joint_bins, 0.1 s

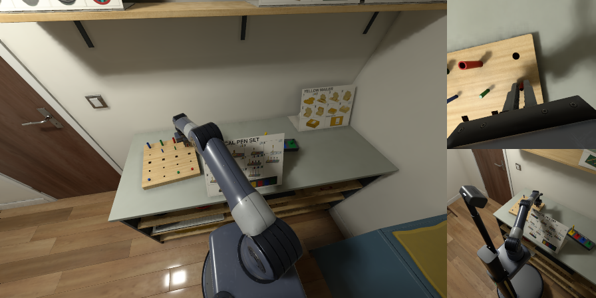R joints -23 79 29 -2 63 12, 705 267 877, 16 3 -99, 21 -98 1, 12. Torso joints 576. Base. Head -9 49. Camera 19 142 1598, 64 -11 -76, -16 -99 0

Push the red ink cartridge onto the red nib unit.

128 128 128 128 128 128 1 128 128 128 128 128 128
